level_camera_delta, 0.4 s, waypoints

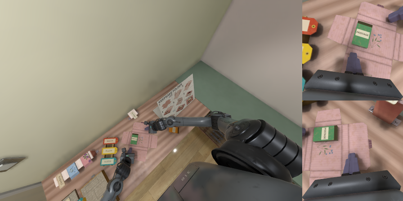R -40 903 162, -55 84 1, 2 0 100, 0. L -165 903 -2, 1 84 55, 100 0 -2, 0. Base. Camera 922, 0 90 44, 100 0 0

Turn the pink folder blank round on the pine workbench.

R492504499500496500500 L511505485500500500501 B500500500
